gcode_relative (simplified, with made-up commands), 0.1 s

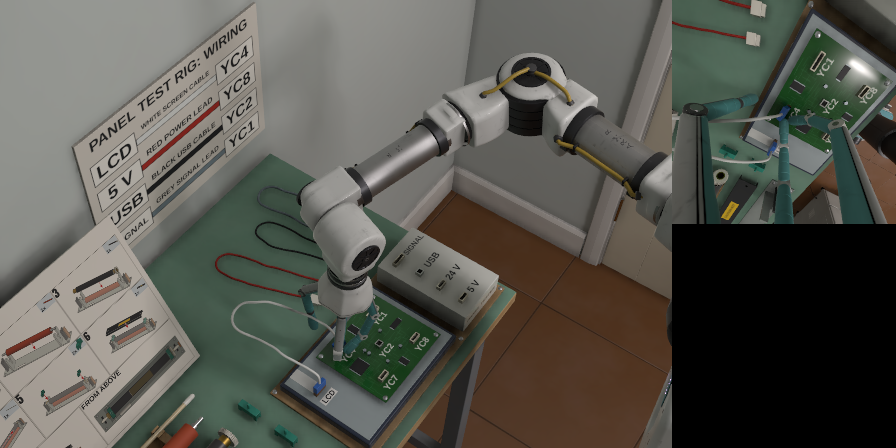R 535 -48 58, 7 -3 -100, -98 16 -7, 41, tips 0 -51 199, -3 17 199, -12 7 200. Base. Camera 142 731 1437, 29 -56 -78, -89 -46 0

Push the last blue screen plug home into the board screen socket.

G91 G1 X-2.9 Y0.8 Z3.0 A0.0 B0.0 C0.0 S41.3
M100 (middle) 0.5 -1.0 0.9
